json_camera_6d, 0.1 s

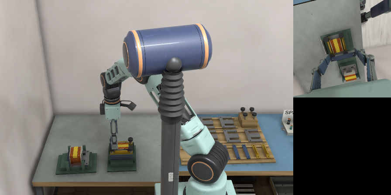R -134 170 1724, 1 86 52, 7 51 -86, 95. Base. Camera 1170, -1 -85 -52
{"arm": {"position": [-0.134, 0.170, 1.724], "rotation": [0.998, -0.045, 0.051, 0.067, 0.514, -0.855], "gripper": 0.095}, "base": [0.000, 0.000, 0.000]}

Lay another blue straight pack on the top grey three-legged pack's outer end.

{"arm": {"position": [-0.194, 0.176, 1.721], "rotation": [0.997, -0.043, 0.058, 0.072, 0.518, -0.852], "gripper": 0.086}, "base": [0.000, 0.000, 0.000]}
